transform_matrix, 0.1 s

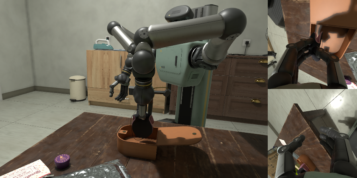R 462 -95 96, 50 9 -86, -85 -14 -51, 42, tips 0 -31 145, 23 29 147, 0 29 147, -23 29 147. L 518 290 125, -25 -29 -93, 62 68 -38, 4, tips 0 8 143, 23 -6 145, 0 -14 148, -23 -7 145. Camera 885 809 379, -51 -83 -23, -86 52 3
right matrix: 0.171 -0.848 0.501 0.462 -0.985 -0.145 0.090 -0.095 -0.004 -0.509 -0.861 0.096; gripper: 0.042; thumb: 0.000 -0.031 0.145; index: 0.023 0.029 0.147; middle: 0.000 0.029 0.147; ring: -0.023 0.029 0.147
left matrix: -0.741 0.624 -0.248 0.518 0.671 0.684 -0.286 0.290 -0.009 -0.378 -0.926 0.125; gripper: 0.004; thumb: 0.000 0.008 0.143; index: 0.023 -0.006 0.145; middle: 0.000 -0.014 0.148; ring: -0.023 -0.007 0.145

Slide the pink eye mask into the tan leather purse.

right matrix: 0.171 -0.848 0.501 0.462 -0.985 -0.144 0.092 -0.095 -0.005 -0.509 -0.861 0.096; middle: 0.000 0.029 0.146
left matrix: -0.741 0.622 -0.252 0.518 0.671 0.683 -0.288 0.290 -0.007 -0.383 -0.924 0.121; gripper: 0.000; thumb: 0.000 0.004 0.142; index: 0.023 -0.004 0.145; middle: 0.000 -0.006 0.145
